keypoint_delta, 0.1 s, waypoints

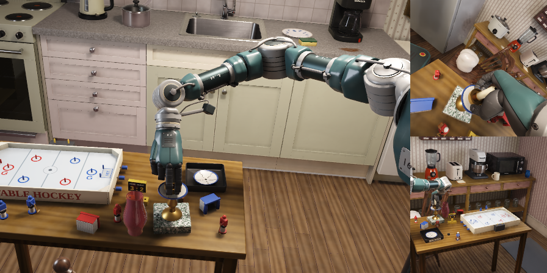R -33 647 862, 3 100 0, 6 0 -100, 35, tips 14 20 124, 24 70 125, 5 71 125, -10 43 56, -22 42 51. Camera 770, 4 50 86, 100 -7 0

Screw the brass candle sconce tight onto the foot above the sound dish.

R500501500501499485498499515t510540485i497480494m500481493r500500500l501499501
